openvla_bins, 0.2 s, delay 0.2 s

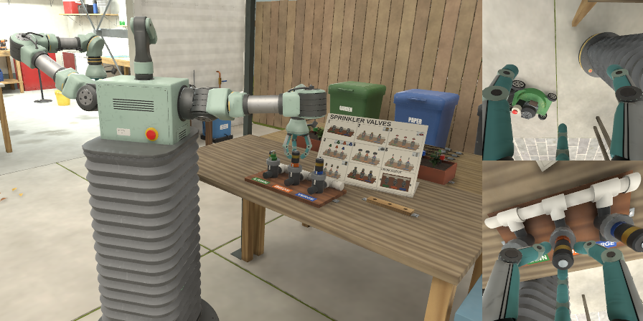R 222 -26 1635, -2 95 32, 3 32 -95, 42, tips 0 -29 146, 25 14 146, -25 14 147. L -644 -281 1815, -2 95 32, 97 9 -21, 142, tips 0 82 147, 71 -41 147, -71 -41 147. Base. Camera 644, 2 -95 -32

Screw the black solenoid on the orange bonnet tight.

128 128 128 129 42 99 77 128 128 128 128 128 128 128 128 128 128 128 128 128 128 128 255 128 128 128 128 128 128 128 128 128 128 128 128
